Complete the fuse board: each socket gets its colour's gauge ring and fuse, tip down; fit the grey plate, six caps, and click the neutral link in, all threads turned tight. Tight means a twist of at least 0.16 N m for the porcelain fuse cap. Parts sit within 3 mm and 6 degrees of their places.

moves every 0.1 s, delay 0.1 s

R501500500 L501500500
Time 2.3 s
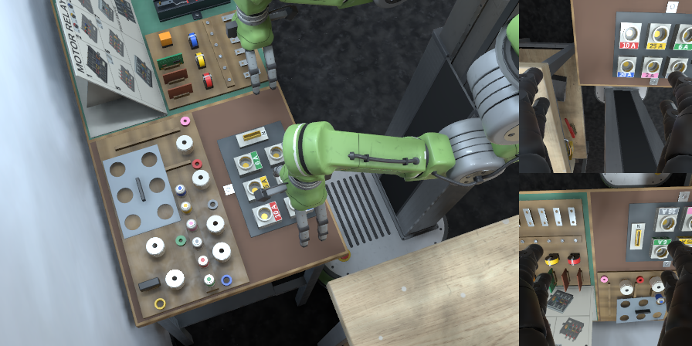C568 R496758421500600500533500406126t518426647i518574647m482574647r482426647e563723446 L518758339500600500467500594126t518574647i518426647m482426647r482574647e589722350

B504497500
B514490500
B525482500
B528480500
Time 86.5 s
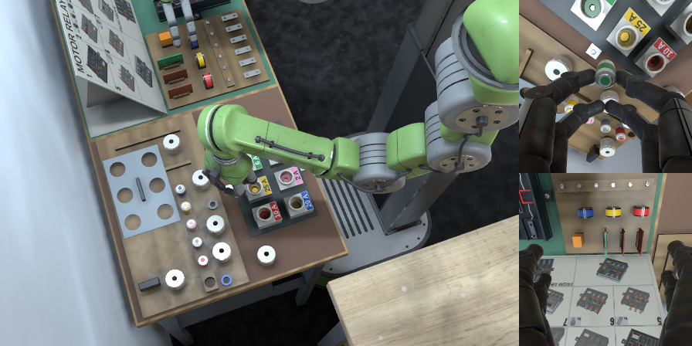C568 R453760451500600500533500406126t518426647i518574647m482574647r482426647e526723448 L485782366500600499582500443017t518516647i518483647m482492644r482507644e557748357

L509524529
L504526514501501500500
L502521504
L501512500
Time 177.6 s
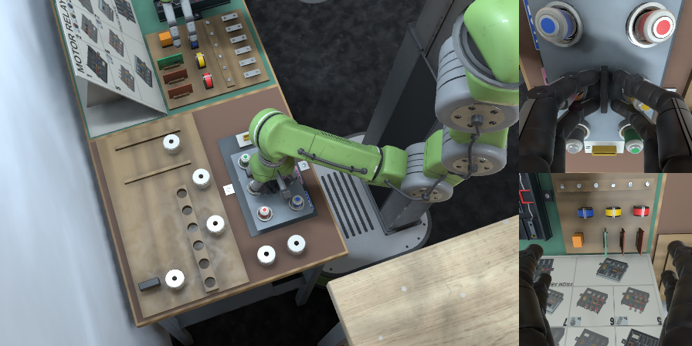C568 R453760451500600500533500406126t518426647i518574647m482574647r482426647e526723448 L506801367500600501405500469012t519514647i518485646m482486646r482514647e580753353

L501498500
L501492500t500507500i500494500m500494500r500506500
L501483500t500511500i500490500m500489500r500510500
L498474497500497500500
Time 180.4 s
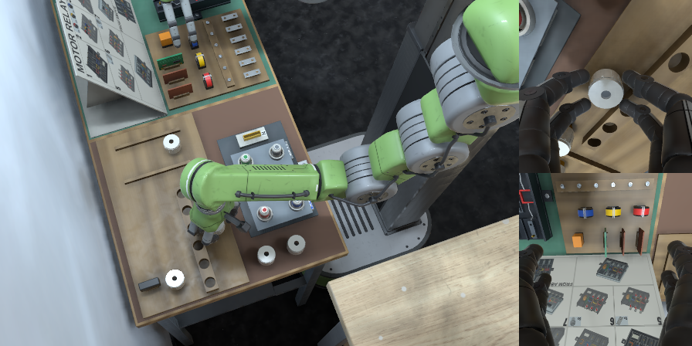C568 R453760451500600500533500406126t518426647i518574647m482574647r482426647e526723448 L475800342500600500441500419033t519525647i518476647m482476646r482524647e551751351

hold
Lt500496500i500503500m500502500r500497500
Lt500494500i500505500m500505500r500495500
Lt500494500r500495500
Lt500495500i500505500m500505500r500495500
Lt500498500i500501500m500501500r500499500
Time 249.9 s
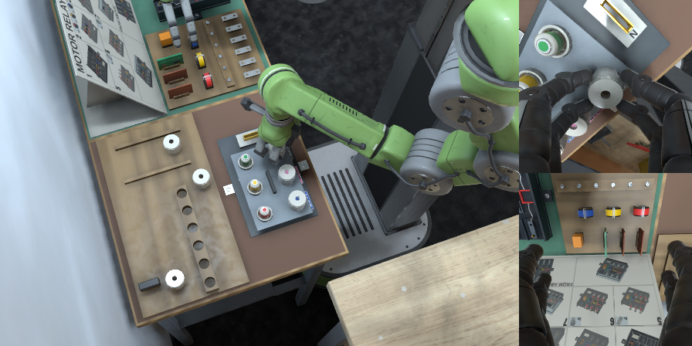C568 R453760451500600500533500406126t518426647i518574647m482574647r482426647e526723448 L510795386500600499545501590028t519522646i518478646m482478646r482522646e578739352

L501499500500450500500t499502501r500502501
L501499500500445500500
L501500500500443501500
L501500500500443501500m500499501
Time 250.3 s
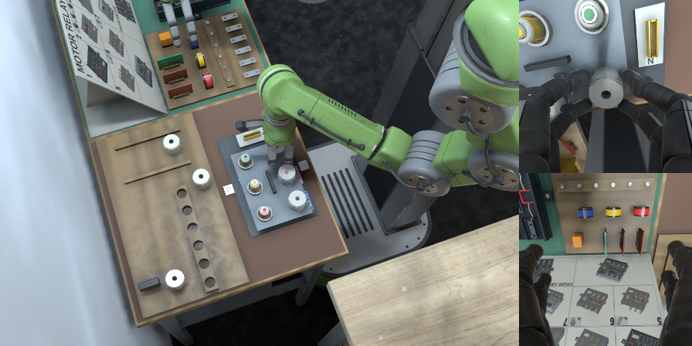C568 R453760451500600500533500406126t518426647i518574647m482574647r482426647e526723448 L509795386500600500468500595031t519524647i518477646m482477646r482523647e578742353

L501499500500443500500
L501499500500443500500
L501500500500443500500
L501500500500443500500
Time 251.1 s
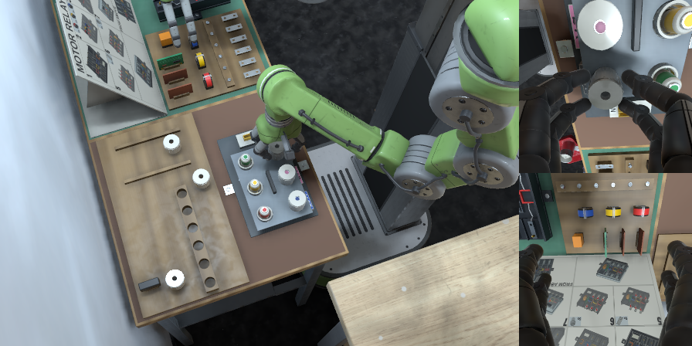C568 R453760451500600500533500406126t518426647i518574647m482574647r482426647e526723448 L509795386500600500410500457031t518524647i518476646m482476647r482523647e577747353

L502500500500443500500
L501500500500443500500
L501500500500443500500
L501500500500443500500
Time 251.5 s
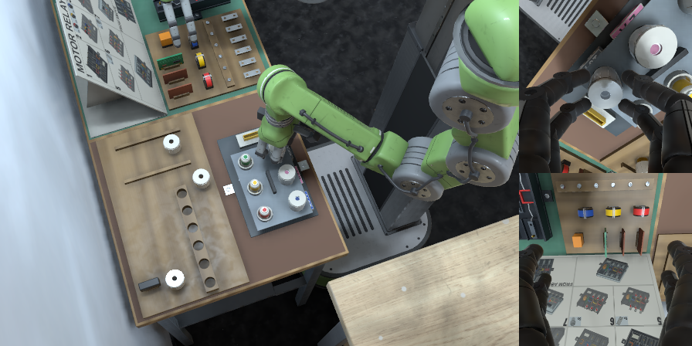C568 R453760451500600500533500406126t518426647i518574647m482574647r482426647e526723448 L510795386500600500473500404031t518524647i518476646m482476647r482523647e577749353

L501499500500443500500
L501499499500443500500
L501500499500443500500
L502500500500443500500
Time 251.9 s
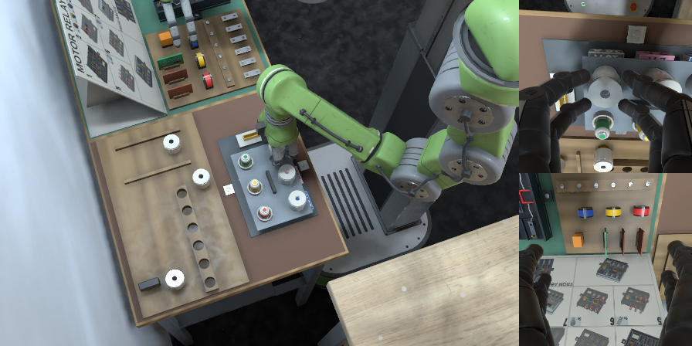C568 R453760451500600500533500406126t518426647i518574647m482574647r482426647e526723448 L510795386500600500554500416031t518524647i518476646m482476647r482523647e577751353

L501499500500443501500t500498500m500502500r500499500
L501500500500443500500t500494500i500504501m500506500r500495500
L501500500500443500500
L501499500500450500500t500495500i500504500m500506500r500495500
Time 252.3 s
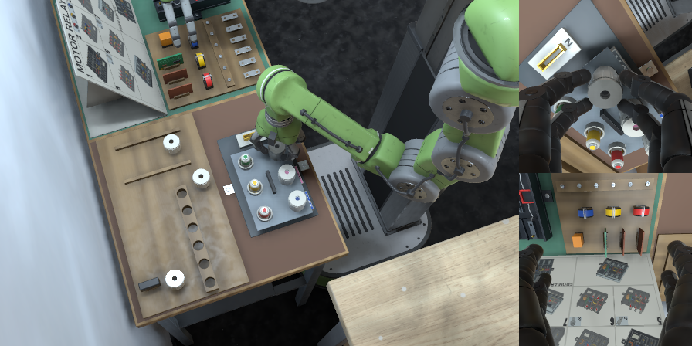C568 R453760451500600500533500406126t518426647i518574647m482574647r482426647e526723448 L509795386500600500599500485025t519519647i518479647m482480647r482520647e576752354

L501499500500460500500t500498499m500503499r500498499
L501499500500474500500t500494497i500508497m500508497r500493497
Lt500489496i500514495m500516494r500486495
L501500500500498501500t500485495i500519493m500520492r500481493
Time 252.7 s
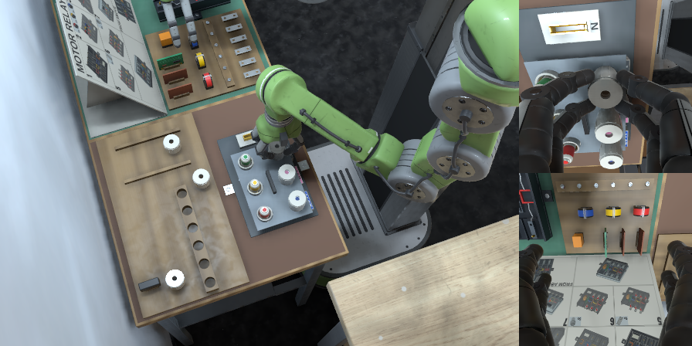C568 R453760451500600500533500406126t518426647i518574647m482574647r482426647e526723448 L510795386501600500597499525019t519517646i518482646m482483646r482517646e576753354

Lt500486495i500517493m500519492r500483493
Li500515494
Lt499490496i500513495m500515494r500487495
L501499500500511500500t499494498i500507498m500509497r500493498
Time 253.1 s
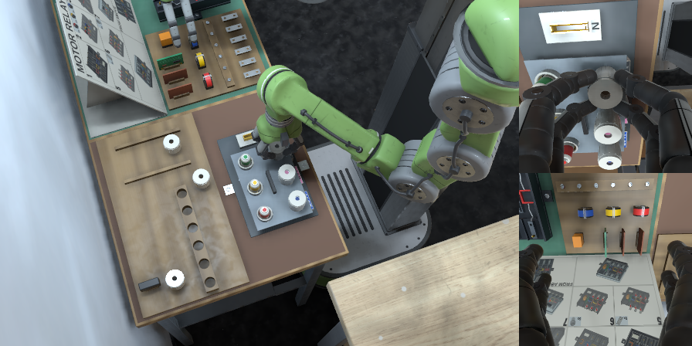C568 R453760451500600500533500406126t518426647i518574647m482574647r482426647e526723448 L510795386500600500597500525017t519516646i518483646m482484646r482516645e576753354

L501499500500527500500r500494498
L501499500500542500500t499494498i500507498
L501499500500552500500
L501500500500557500500t499493497i500508497m500510496r500492497
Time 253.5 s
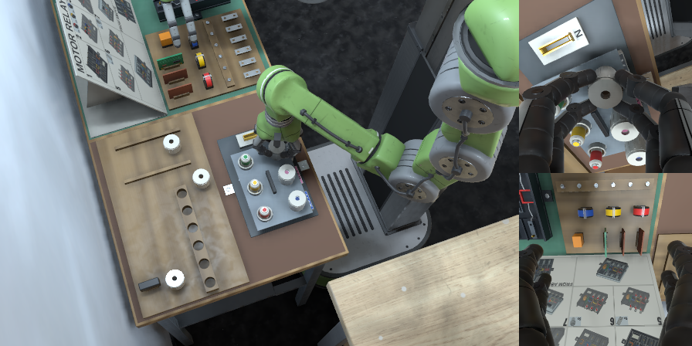C568 R453760451500600500533500406126t518426647i518574647m482574647r482426647e526723448 L509795386500600500595500470018t519517646i518483646m482484646r482516646e576752353

L501500500500560500500i500509497r500491497
L501499500500560500500m500511496
L501499500500559500500t500492497i500510496m500512495r500489496
L501500500500559500500t500491497i500511496m500513495r500488496
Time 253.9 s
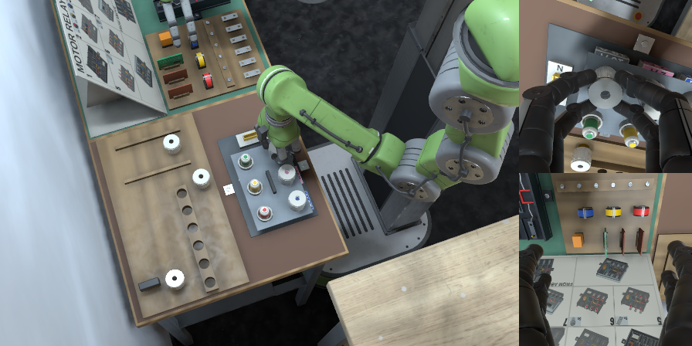C568 R453760451500600500533500406126t518426647i518574647m482574647r482426647e526723448 L509795386500600500537500407018t519517646i518483646m482484646r482516646e577751353

L501499500500560500500t499490496i500512495
L501499499500560500500
L501499499500559500500i500511496
L502499500500559500500
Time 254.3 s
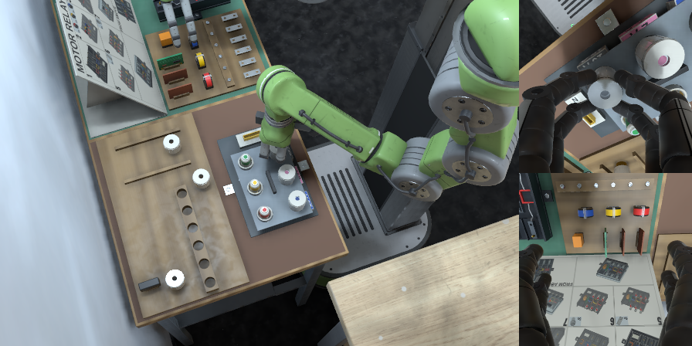C568 R453760451500600500533500406126t518426647i518574647m482574647r482426647e526723448 L509795386500600500453500412017t519516646i518483646m482484646r482515646e577749353

L501499500500560500500t499492497r500490496
L501499499500560500500
L501499499500559500500
L501499499500559500500
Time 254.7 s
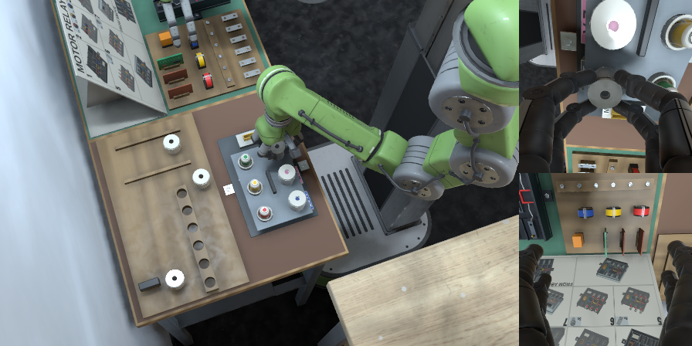C568 R453760451500600500533500406126t518426647i518574647m482574647r482426647e526723448 L509795386500600500402500481017t519516646i518483646m482484646r482516646e577747353

L501499499500559500500
L501499499500560500500
L501499499500560500500
L501499499500555500500
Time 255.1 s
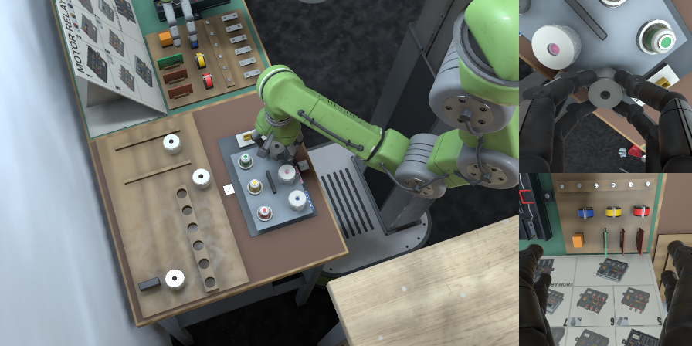C568 R453760451500600500533500406126t518426647i518574647m482574647r482426647e526723448 L509795386501600499423501564017t519516646i518483646m482484646r482516646e578745353

L501499499500548500500
L501499499500537500500
L501499499501526500500
L501499499501519500500
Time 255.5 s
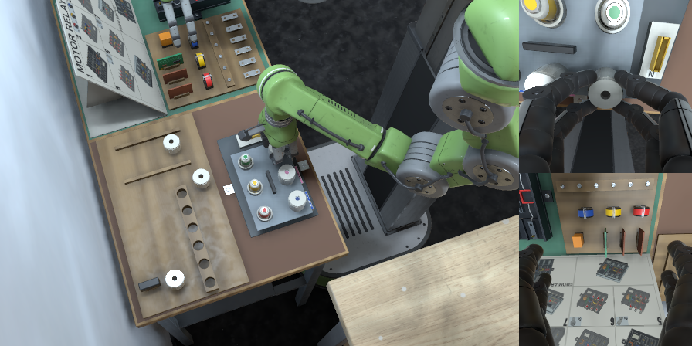C568 R453760451500600500533500406126t518426647i518574647m482574647r482426647e526723448 L510795386501600500469500595017t519516646i518483646m482484646r482516646e578743353

L501499499500517501500
L501499499500517501500
L501499499500518500500
L501499499500518500500
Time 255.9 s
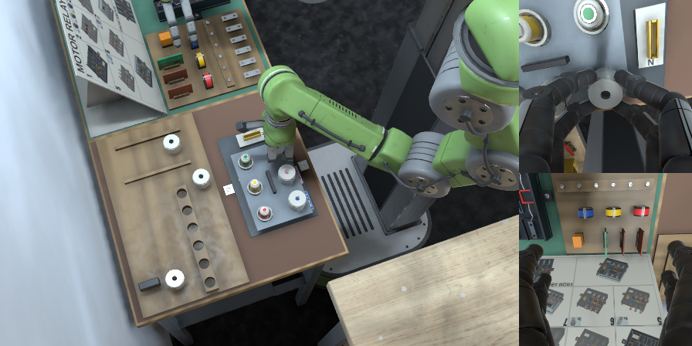C568 R453760451500600500533500406126t518426647i518574647m482574647r482426647e526723448 L510796386500600500495500600017t519516646i518483646m482484646r482516646e578742353

L501499500500517500500
L501499500500517500500i501510497r501489496
L501499500500518500500i501509497m501511496r501489496
L501499500500518500500
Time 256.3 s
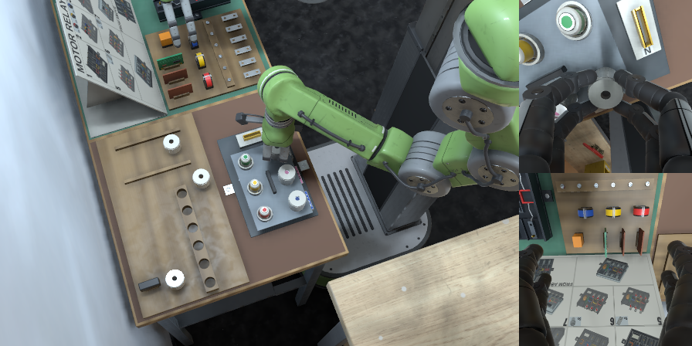C568 R453760451500600500533500406126t518426647i518574647m482574647r482426647e526723448 L510796386500600500520500598016t519516646i518483646m482485646r482516646e578741353

L501499500500518500500t499493497i501509497m501509496r501490496
L501499500500514500500t499494497i501508497m501508496r501491496
L501499500500510500500t499495498i501507497m501508497r501492497
L500499500500507500500t498495498i501508497m501508497r501491497
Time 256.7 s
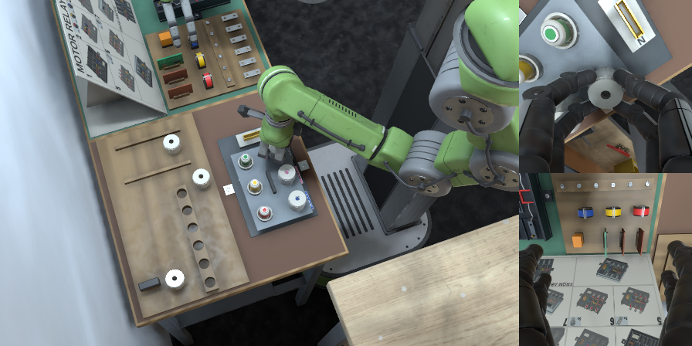C568 R453760451500600500533500406126t518426647i518574647m482574647r482426647e526723448 L510796386500600500539500592016t520515646i518483646m482485646r482516645e578741352

L500499500500507500500t498493497i501512496m501510496r501488496
L501498500500507500500t498492497i501513495m501512495r501486495
L501498500500507500500i501513495m501512495r501486495
L500499500500507500500i501513495m501511495r501487495
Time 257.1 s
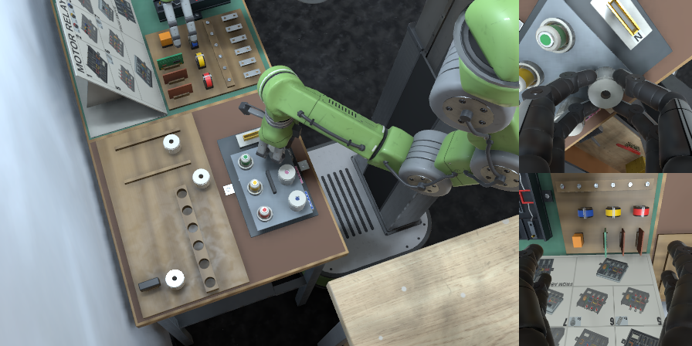C568 R453760451500600500533500406126t518426647i518574647m482574647r482426647e526723448 L510796386501600500547500588015t520514645i518483645m482486645r482516645e578740353

L500499500500507501500i501512496m501510496r501488496
L501499500500499500500t498494498i501512496m501509496r501489496
Li501511496m501509496r501488495
Li502511496m502509496r502488495
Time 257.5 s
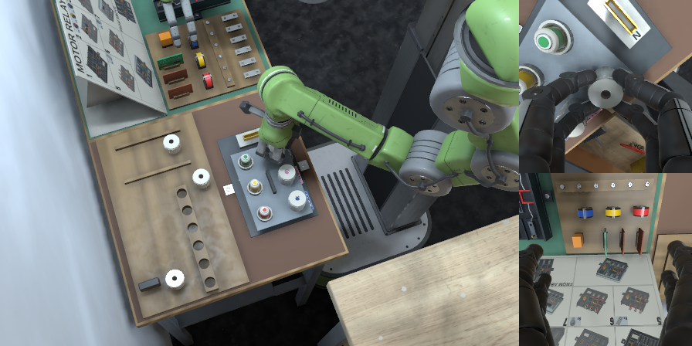C568 R453760451500600500533500406126t518426647i518574647m482574647r482426647e526723448 L510796386501600500547500588015t520514646i518483646m482486645r482516645e578740353

Lt497494497i502512496m502509496r502488495
Li502511496m502509496r502489496
Lt499495498i501509497m501507497r501492497
L501499500500501501500t500498499i500503499m500502499r500497499
Lt500501500i500499500m500499500r500501500
Li500499500r500501500
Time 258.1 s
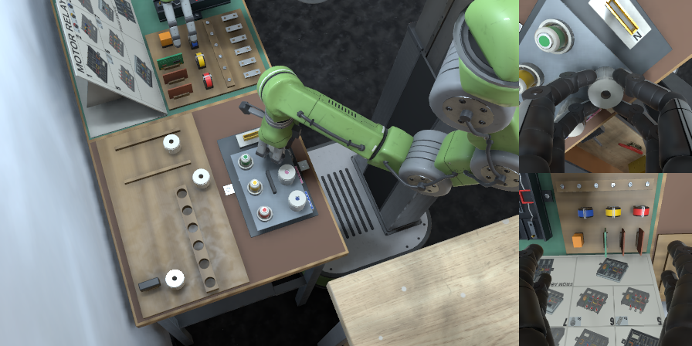C568 R453760451500600500533500406126t518426647i518574647m482574647r482426647e526723448 L510796386500600500547500588016t521514645i518482646m482486645r482516646e579740352

Lt499502500i500498500m500498500r500502500
L501500500t499503500i500498500m500498500r500502500
Lt499507500i500494500m500493500r500506500
Lt499508500i500494500m500491500r500507500
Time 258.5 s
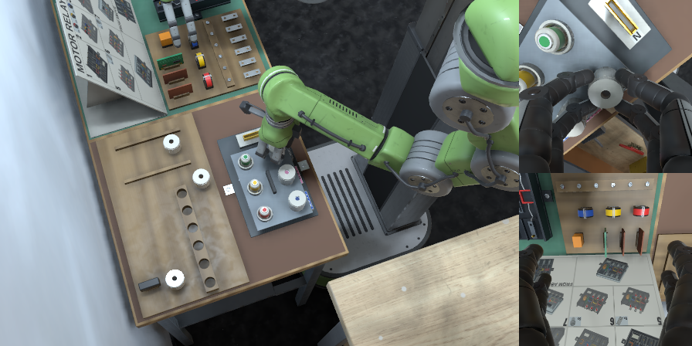C568 R453760451500600500533500406126t518426647i518574647m482574647r482426647e526723448 L510796386500600500548500588024t520519646i518479646m482482646r482520646e579740352

Lt499507501i500496501m500491501r500505501
Lt499503501i500499501m500496501
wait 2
Lm500501500
hold
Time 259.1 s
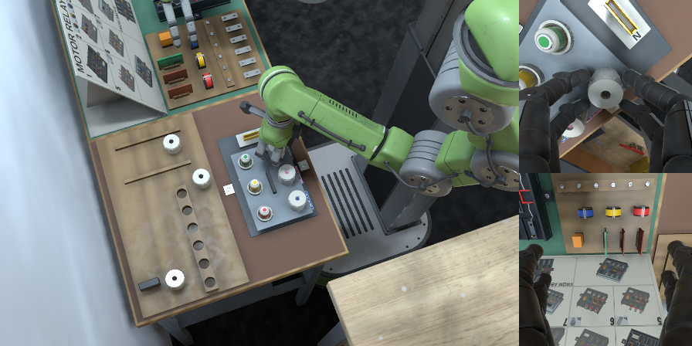C568 R453760451500600500533500406126t518426647i518574647m482574647r482426647e526723448 L510796386500600500548500588033t519525647i518475647m482475647r482525647e579740352

hold
L501491500500498501500
L500483498500494501500
L493479489500481500500
L484479478500467500500
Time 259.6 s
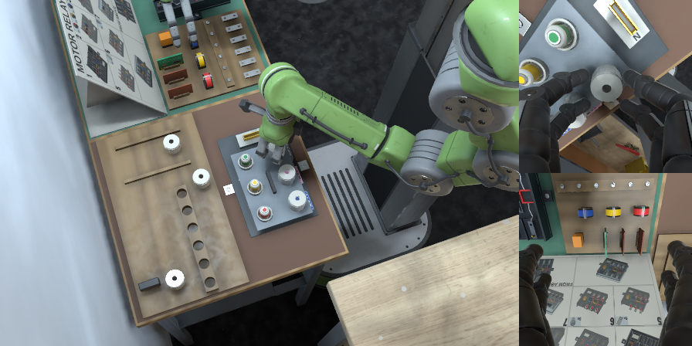C568 R453760451500600500533500406126t518426647i518574647m482574647r482426647e526723448 L508790384499600500536500593033t519525647i518476647m482476647r482525647e578739353

L477484469500456500500
L473492463500451500500
L470497460500449500500
L470500459499448500500
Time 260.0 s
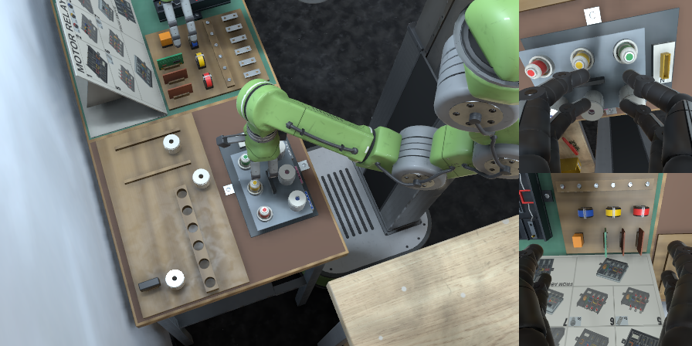C568 R453760451499600500533500406126t518426647i518574647m482574647r482426647e526723448 L497786369500600501468499595033t519525647i518476647m482476647r482525647e571739355

L471500459499448500500
L471499459499448500500
L470499459499448501500
L470499460499448501500
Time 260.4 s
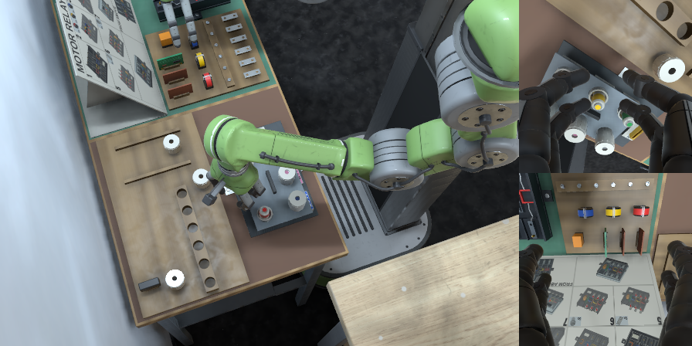C568 R453760451499600500533500406126t518426647i518574647m482574647r482426647e526723448 L484786352500600500411500545033t519525647i518476647m482476647r482525647e559741354

L471499460500448501500
L471499459500448500500
L470499459499448500500
L470499460499448501500
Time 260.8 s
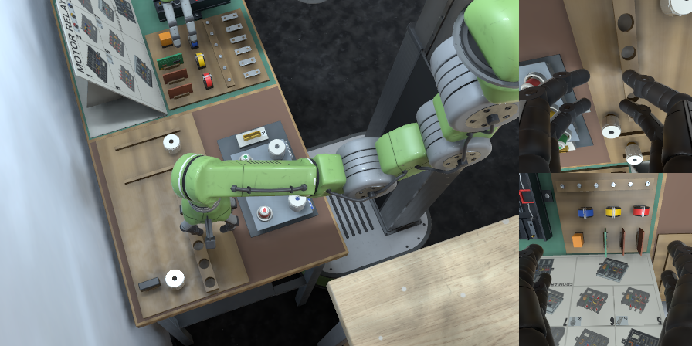C568 R453760451499600500533500406126t518426647i518574647m482574647r482426647e526723448 L470786334501600501405501469033t519525647i518476647m482476647r482525647e544740348

L471500460499448501500
L471502460499449501500
L473507464499452501500
L477512469499457501500
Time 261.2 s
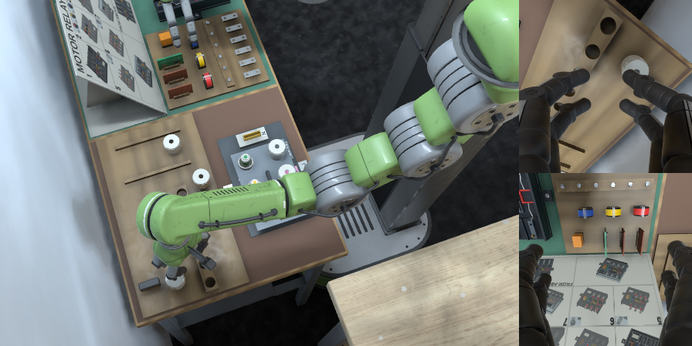C568 R453760451499600500533500406126t518426647i518574647m482574647r482426647e526723448 L458787318500600500452500412033t519525647i518476647m482476647r482525647e531736340

L486516481499470501500
L495516493500484501500
L501511500500494501500
hold
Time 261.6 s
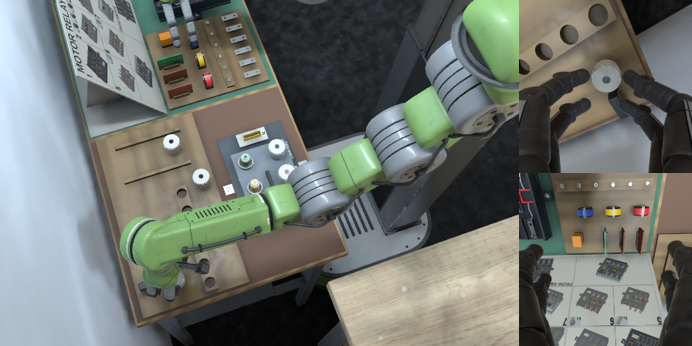C568 R453760451500600500533500406126t518426647i518574647m482574647r482426647e527723448 L454793312500600500480501402033t519525647i518476647m482476647r482525647e527734337

hold
hold
L502505499
L503510498500499500500
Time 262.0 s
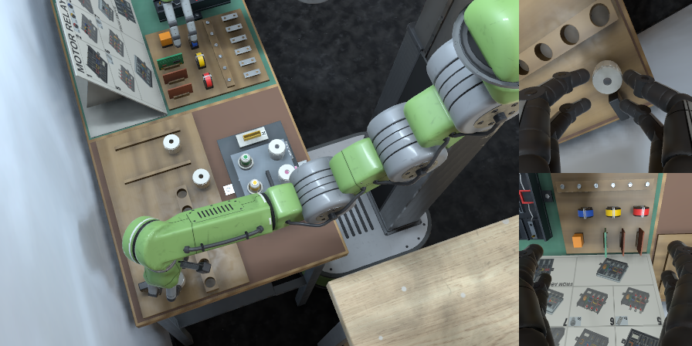C568 R453760451500600500533500406126t518426647i518574647m482574647r482426647e526723448 L454794312500600500480500402033t519525647i518476647m482476647r482525647e527735337

L503513499
L502512500
L501509500
L501506500
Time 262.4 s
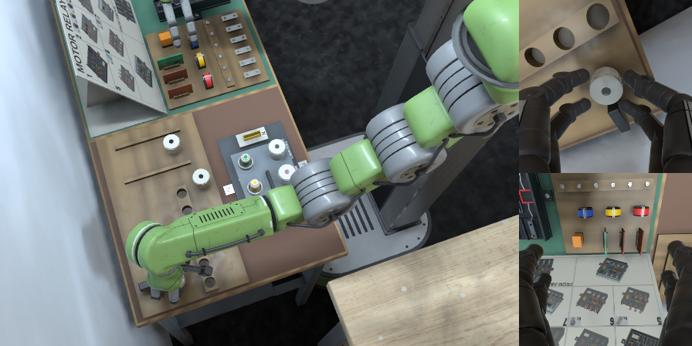C568 R453760451500600500533500406126t518426647i518574647m482574647r482426647e526723448 L454800312500600500481500402033t519525647i518476647m482476647r482525647e528736337

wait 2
L501499500
hold
Lt500497500i500503500m500503500r500497500
Lt500495500i500505500m500505500r500495500
